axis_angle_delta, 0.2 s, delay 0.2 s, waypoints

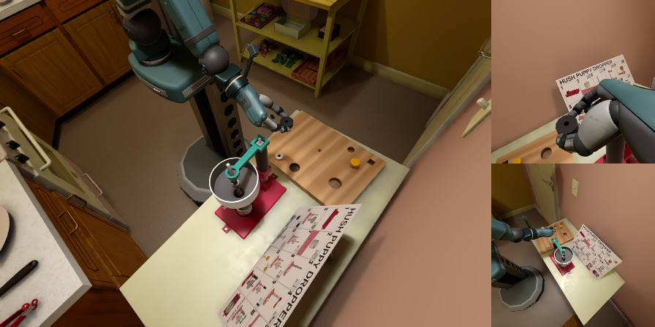R 40 568 295, -52 57 -63, 73 68 1, 17, tips 15 24 124, 16 68 125, 6 45 63. Base. Camera 379 820 788, -31 -43 -85, -68 73 -11

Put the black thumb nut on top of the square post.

position: 6.5 -2.0 2.7; rotation: 0.05 0.13 -0.99 7.4; gripper: 0.2; thumb: 0.2 1.9 -0.5; index: 0.3 -1.9 -0.6; middle: 0.0 0.0 0.0
base: 0.0 0.0 0.0
